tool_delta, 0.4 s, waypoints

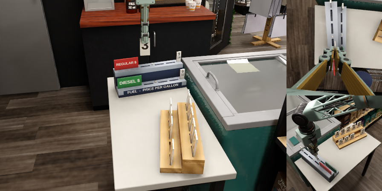R -1 413 1192, 0 100 -2, 9 -2 -100, 2. Camera 668, -1 52 85, 100 2 0

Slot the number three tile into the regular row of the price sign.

R500494535502501480498
